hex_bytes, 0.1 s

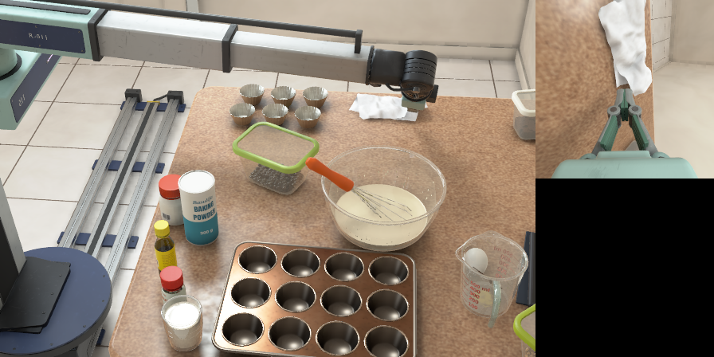R 316 1023 1521, 11 79 61, 24 -61 75, 0. Base. Camera 1988, -2 63 78, 100 3 0

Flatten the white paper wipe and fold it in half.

7F27DC8197A584375BFF7800800800
